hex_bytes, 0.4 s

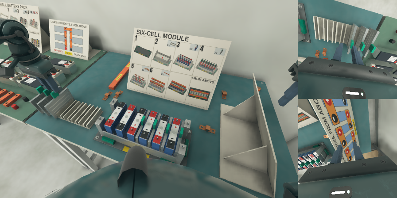R 377 260 225, 0 100 0, 91 0 -42, 33. L -378 348 382, 2 100 0, -93 1 35, 27. Base. Head -5 47. Camera 492, 0 73 68, 100 0 0

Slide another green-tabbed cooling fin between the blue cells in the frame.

800800800800800800B3C8028C87FD800800800C02800800800800800
